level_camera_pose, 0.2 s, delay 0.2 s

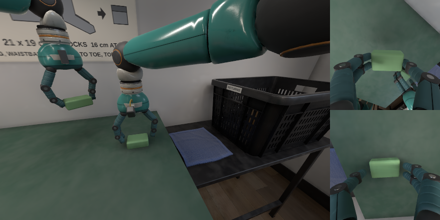R -93 231 314, 0 100 -1, -98 0 -22, 82, tips 0 -51 145, 12 47 146, -12 49 147. L -280 112 339, 0 100 1, 69 0 72, 65, tips 0 46 146, 12 -36 147, -12 -36 147. Base. Head 0 24. Camera 269, 0 41 91, 100 0 0
R477558329500600499402500478082t500500500i500500500m500500500 L430528335500600501569500572065t500500500i500500500m500500500 B500500500 E500500

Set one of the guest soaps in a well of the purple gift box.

R477561329500600499402500478062t500511500i500494500m500488500 L430528335500600501569500572050t500486499i500511499m500510499
